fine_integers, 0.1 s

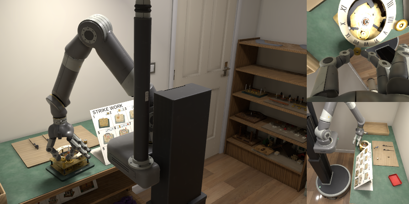R 418 245 122, 0 0 -100, -48 -87 0, 18, tips 0 -23 176, 30 115 165, 0 18 178, -30 115 165. Base. Camera -746 699 842, 71 -61 -35, -65 -76 3
41767,24504,12158,-30408,7855,55,1840,0,-2345,17593,3034,11484,16539,0,1825,17779,-3034,11523,16509,0,0,0

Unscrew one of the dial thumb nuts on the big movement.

41787,24430,12077,-30781,6321,-9,314,0,-1795,17424,3034,11719,16347,0,1175,17539,-3034,11773,16301,2,2,3
